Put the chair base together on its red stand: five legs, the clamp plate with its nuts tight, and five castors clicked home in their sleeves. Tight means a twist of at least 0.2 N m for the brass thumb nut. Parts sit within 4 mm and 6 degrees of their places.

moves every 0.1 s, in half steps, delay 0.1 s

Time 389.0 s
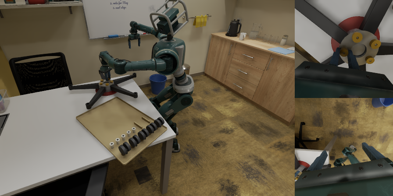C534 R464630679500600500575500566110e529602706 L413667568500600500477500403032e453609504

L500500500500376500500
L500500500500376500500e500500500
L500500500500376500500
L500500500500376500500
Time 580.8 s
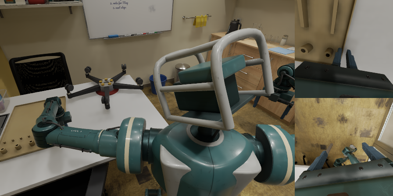C534 R646630408500600500566500425110e672603343 L376678425500600500592500538016e405612356

L555414501
L586412505499500498533
L607414507
L612420507499500498527
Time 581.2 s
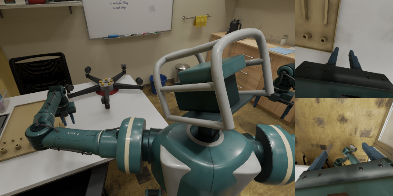C534 R646630408500600500566500425110e672603343 L392660426500600501592500538041e405609351

L590446505
L560470503
L530490502
hold
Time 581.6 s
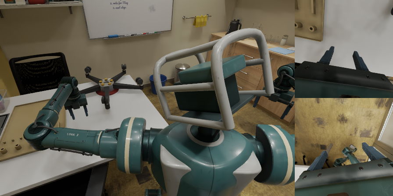C534 R646630408500600500566500425110e672603343 L405652427500600500592500538059e405608352

hold
hold
hold
hold
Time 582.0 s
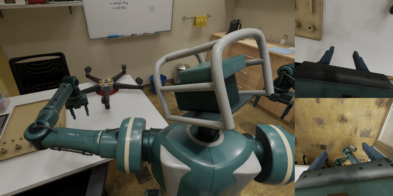C534 R646630408500600500566500425110e672603343 L405652427501600500592499538059e405608352

hold
hold
hold
hold
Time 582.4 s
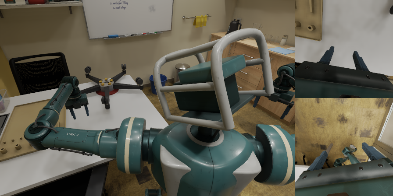C534 R646630408500600500566500425110e672603343 L405652427501600500592499538059e405608352

done
